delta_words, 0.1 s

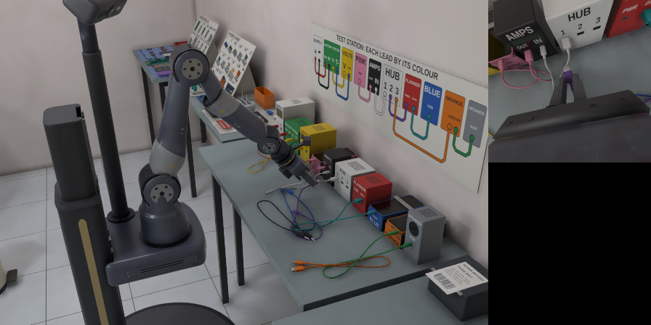R 181 784 1420, 60 77 21, 34 -1 -94, 15. Base. Camera 1638, -2 45 89, 100 4 0

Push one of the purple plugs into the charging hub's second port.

R left 28 down 3 away 14 tipnear 1 tipleft 4 close 15 B500500500
